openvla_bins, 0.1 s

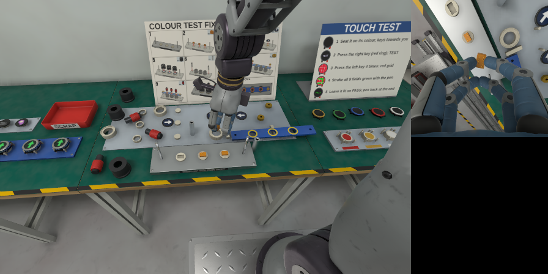R 48 -29 539, -5 64 77, 38 -70 60, 10, tips 18 -11 146, 18 15 146, -18 5 145, -18 -6 145. Base. Head -4 51. Camera 546, 0 -63 -78

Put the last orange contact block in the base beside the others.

109 131 128 129 107 104 0 128 128 128 128 128 128 128 128 128 128 128 128 128 128 128 128 128
